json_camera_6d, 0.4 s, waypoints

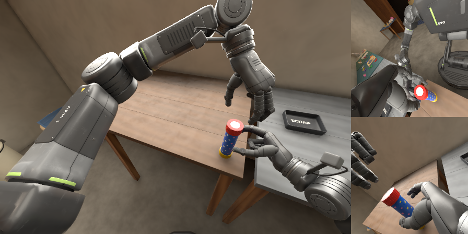R 204 72 449, -88 -8 47, 39 -69 62, 63, tips 15 7 125, 24 86 126, 7 85 126, -10 41 61, -21 40 55. L 173 -19 368, 6 70 71, -56 -57 61, 63, tips 16 -7 125, 24 -86 125, 6 -86 125, -10 -41 64, -21 -39 58. Base. Head 23 36. Camera 483, -7 -70 -71
{"right": {"position": [0.204, 0.072, 0.449], "rotation": [-0.274, -0.723, -0.634, 0.386, -0.687, 0.616], "gripper": 0.063, "thumb": [0.015, 0.007, 0.125], "index": [0.024, 0.086, 0.126], "middle": [0.007, 0.085, 0.126], "ring": [-0.010, 0.041, 0.061], "little": [-0.021, 0.040, 0.055]}, "left": {"position": [0.173, -0.019, 0.368], "rotation": [-0.829, 0.432, -0.354, -0.556, -0.568, 0.607], "gripper": 0.063, "thumb": [0.016, -0.007, 0.125], "index": [0.024, -0.086, 0.125], "middle": [0.006, -0.086, 0.125], "ring": [-0.010, -0.041, 0.064], "little": [-0.021, -0.039, 0.058]}, "base": [0.000, 0.000, 0.000], "head": [0.398, 0.631]}

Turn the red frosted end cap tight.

{"right": {"position": [0.257, 0.077, 0.420], "rotation": [-0.273, -0.722, -0.636, 0.386, -0.687, 0.616], "gripper": 0.064, "thumb": [0.015, 0.008, 0.125], "index": [0.024, 0.086, 0.125], "middle": [0.007, 0.086, 0.126], "ring": [-0.010, 0.039, 0.065], "little": [-0.021, 0.039, 0.059]}, "left": {"position": [0.174, -0.022, 0.365], "rotation": [-0.829, 0.432, -0.355, -0.556, -0.569, 0.606], "gripper": 0.064, "thumb": [0.015, -0.007, 0.125], "index": [0.024, -0.086, 0.125], "middle": [0.007, -0.086, 0.125], "ring": [-0.010, -0.040, 0.065], "little": [-0.021, -0.039, 0.060]}, "base": [0.000, 0.000, 0.000], "head": [0.398, 0.631]}
